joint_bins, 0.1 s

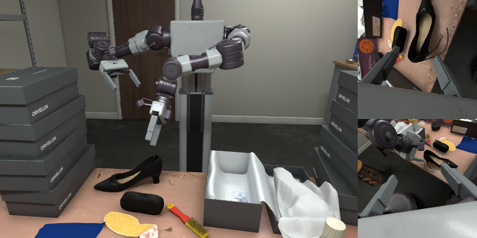R joints -22 67 46 139 -65 10 -97, 403 -288 1061, 57 60 -56, 74 -67 2, 104. L joints 84 -8 -102 80 -61 -41 -104, 582 -158 895, 60 -20 -77, -79 3 -62, 79. Torso joints 736. Camera 1405 10 1298, -93 -7 -35, -8 100 0

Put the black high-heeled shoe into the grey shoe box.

128 128 128 128 128 128 128 255 125 125 125 120 135 129 122 194 128
